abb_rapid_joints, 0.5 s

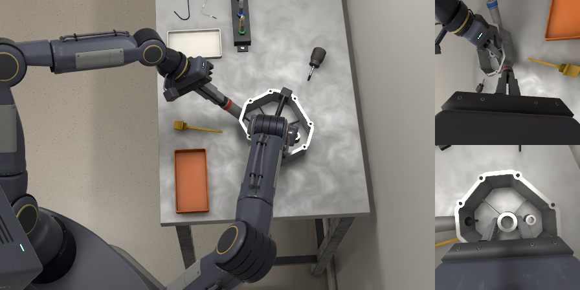R joints 0 47 20 75 -40 45 8, 646 -90 830, 38 18 -91, 42 -91 0, 41. L joints 21 42 44 84 -14 42 -124, 591 51 900, 29 -64 -71, -53 51 -68, 4. Torso joints 368. Camera 44 -463 2459, 27 26 -93, 67 -74 -1
T_ROB_R: MoveAbsJ [-0.4,46.5,20.0,75.0,-39.7,45.5,7.9], vmax, fine, tool0;
T_ROB_R: g_MoveTo 41.4;
T_ROB_L: MoveAbsJ [20.5,41.7,43.8,83.7,-14.4,42.2,-124.3], vmax, fine, tool0;
T_ROB_L: g_MoveTo 4.5;
Set_torso [368.5];

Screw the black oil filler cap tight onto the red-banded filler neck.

T_ROB_R: MoveAbsJ [-0.1,46.4,20.2,75.1,-39.6,45.4,7.5], vmax, fine, tool0;
T_ROB_R: g_MoveTo 26.5;
T_ROB_L: MoveAbsJ [25.4,45.2,52.9,84.1,-25.3,43.1,-156.4], vmax, fine, tool0;
T_ROB_L: g_MoveTo 33.5;
